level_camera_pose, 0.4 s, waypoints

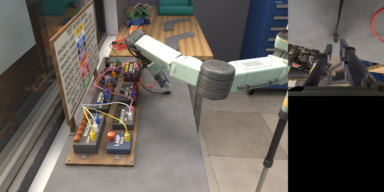R 83 540 978, 47 86 19, -38 0 93, 18. Base. Camera 594, -1 52 85, 100 2 0
R521635495547586519462500593018 B500500500

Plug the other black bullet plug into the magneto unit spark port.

R521642494547586519461500592018
